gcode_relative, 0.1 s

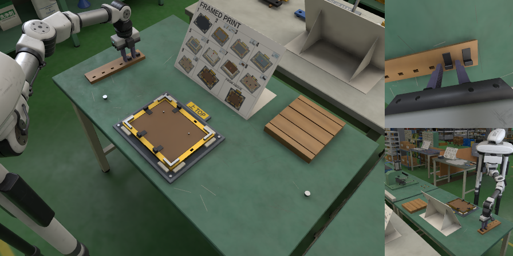R 918 25 33, -1 0 -100, 83 -56 0, 31. Base. Camera -31 -544 931, 58 17 -80, 29 -96 1

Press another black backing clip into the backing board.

G91 G1 X0.0 Y0.0 Z0.0 A0.0 B0.0 C0.0 S0.0
